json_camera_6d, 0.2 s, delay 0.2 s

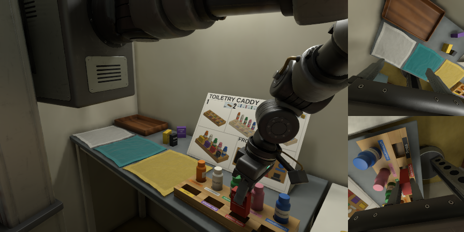R 167 193 506, -17 89 43, -71 19 -68, 23. L -308 -185 1082, 1 96 26, 87 12 -47, 110. Camera 1219, -1 -96 -27
{"right": {"position": [0.167, 0.193, 0.506], "rotation": [0.681, 0.424, -0.596, -0.711, 0.191, -0.677], "gripper": 0.023}, "left": {"position": [-0.308, -0.185, 1.082], "rotation": [0.487, -0.235, 0.841, 0.874, 0.122, -0.471], "gripper": 0.110}}

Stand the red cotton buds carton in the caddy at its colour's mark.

{"right": {"position": [0.167, 0.210, 0.513], "rotation": [0.682, 0.424, -0.596, -0.711, 0.192, -0.677], "gripper": 0.022}, "left": {"position": [-0.308, -0.185, 1.082], "rotation": [0.486, -0.236, 0.841, 0.874, 0.121, -0.471], "gripper": 0.110}}
